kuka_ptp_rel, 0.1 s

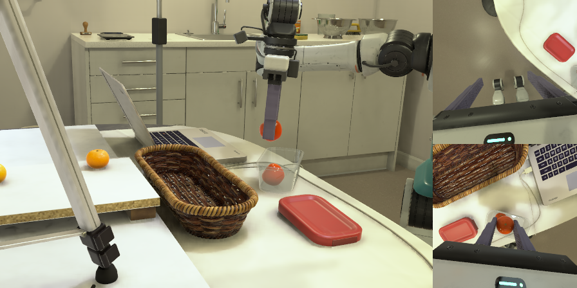R joints -19 81 44 119 91 -115 -80, 316 -467 861, 5 -4 -100, -97 -23 -3, 46. L joints 127 7 -99 72 126 -97 65, 441 -1 998, 0 0 -100, 0 -100 0, 128. Torso joints 198. Camera 1368 -150 1135, -89 -37 -27, -39 92 3

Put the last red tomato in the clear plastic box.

R: PTP_REL {A1 -6.51, A2 -0.69, A3 6.53, A4 1.49, A5 1.48, A6 -0.03, A7 2.00}
R: GRIP(43.3)
L: PTP_REL {A1 0.01, A2 -0.07, A3 0.01, A4 -0.19, A5 0.02, A6 -0.10, A7 -0.09}
